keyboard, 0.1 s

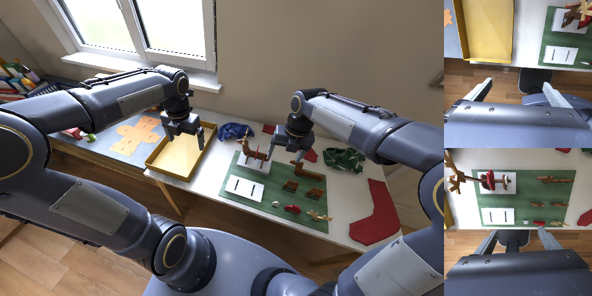R 220 467 347, 0 100 0, 97 0 -25, 86. L -127 432 383, 0 100 0, 94 0 -35, 110. Base. Camera 746, 0 77 64, 100 0 0

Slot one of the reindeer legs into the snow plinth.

R> d5 f6 q4 x33 L> a10 w4
